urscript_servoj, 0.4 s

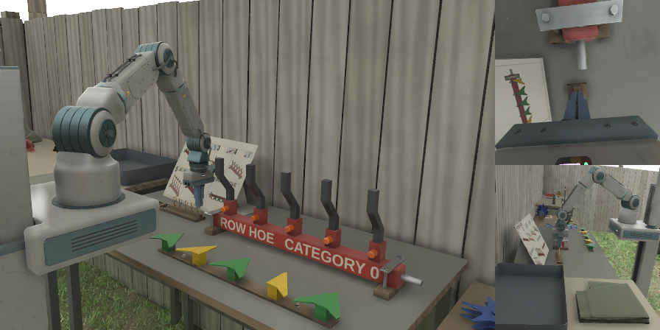R joints -25 58 -9 90 14 33 100, 588 180 68, 0 0 -100, -100 2 0, 1. Torso joints 609. Base. Camera -465 -929 552, 75 63 -22, 65 -76 2
servoj([-0.4367, 1.0197, -0.1556, 1.5719, 0.2426, 0.5744, 1.7403])
rq_move(252)
set_torso([0.609])
set_base([0.000, 0.000, 0.0000])

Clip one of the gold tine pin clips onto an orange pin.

servoj([-0.4391, 0.9735, -0.1639, 1.5912, 0.2384, 0.6020, 1.7378])
rq_move(254)
